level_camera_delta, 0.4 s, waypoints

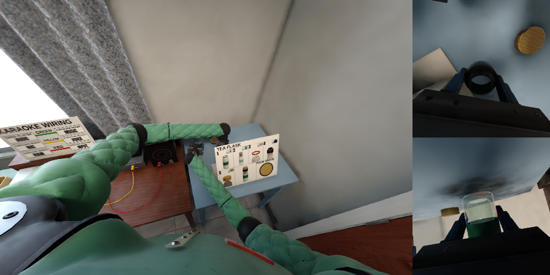R -62 856 665, 15 47 87, -99 0 17, 64. L 109 831 607, 0 100 0, 41 0 91, 64. Base. Camera 1656, 0 75 66, 100 0 0

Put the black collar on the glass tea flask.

R500500500500500500488 L460420510500420500494 B500501499
